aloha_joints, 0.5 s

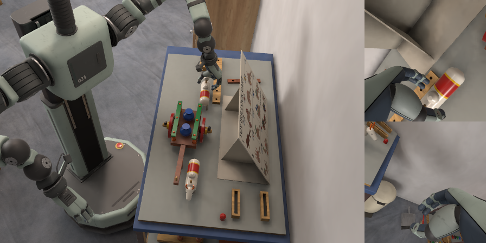R joints 139 79 45 124 55 16 -56, 469 -333 185, 8 0 -100, 99 9 8, 24, tips 13 21 105, 20 57 105, 6 58 105, -8 34 55. L joints 156 57 4 124 53 0 -8, 362 379 115, -34 -24 -91, -74 -54 41, 52, tips 13 -7 105, 19 -71 105, 5 -72 105, -8 -34 55. Torso joints 737. Base. Camera 963 -479 1171, -40 48 -78, 75 66 2
[2.727, 1.002, 0.071, 2.156, 0.929, -0.002, -0.143, 0.64, 0.013, -0.007, 0.105, 0.019, -0.071, 0.105, 0.005, -0.072, 0.105, -0.008, -0.034, 0.055, 2.428, 1.378, 0.788, 2.162, 0.955, 0.282, -0.977, 0.30, 0.013, 0.021, 0.105, 0.020, 0.057, 0.105, 0.006, 0.058, 0.105, -0.008, 0.034, 0.055, 0.737, 0.000, 0.000, 0.000]

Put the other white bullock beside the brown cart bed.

[2.657, 1.012, 0.077, 2.143, 0.891, 0.043, -0.149, 0.64, 0.013, -0.008, 0.105, 0.019, -0.071, 0.105, 0.005, -0.072, 0.105, -0.008, -0.034, 0.055, 2.428, 1.377, 0.788, 2.161, 0.954, 0.282, -0.977, 0.30, 0.013, 0.021, 0.105, 0.020, 0.057, 0.105, 0.006, 0.058, 0.105, -0.008, 0.034, 0.055, 0.737, 0.000, 0.000, 0.000]
